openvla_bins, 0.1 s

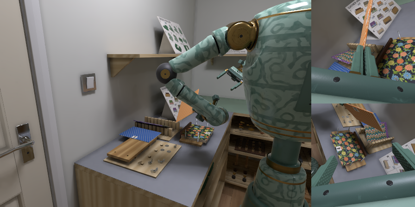R 452 -135 1217, -81 56 -17, -57 -67 47, 110. L 215 35 1015, -26 -10 96, 74 61 26, 3. Base. Camera 507, 0 -97 -25

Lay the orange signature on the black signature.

128 128 128 128 128 128 255 144 132 131 114 125 157 1 128 128 128
